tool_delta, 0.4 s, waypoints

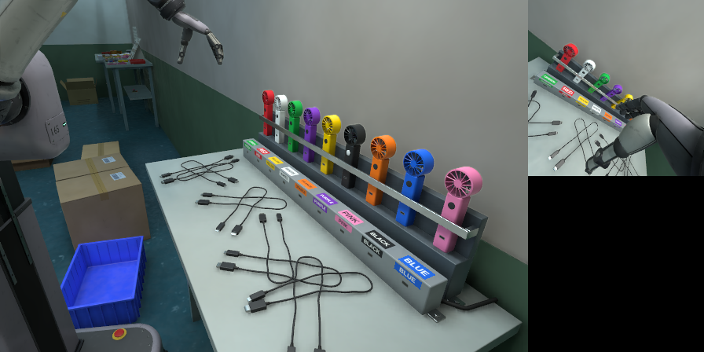R -164 91 878, 0 100 0, 99 0 12, 81, tips 13 -10 103, 18 89 104, 3 90 105, -11 90 102. Base. Camera 1269, 0 43 90, 100 -1 0

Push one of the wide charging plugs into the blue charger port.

R497502500500500500500 B547437559
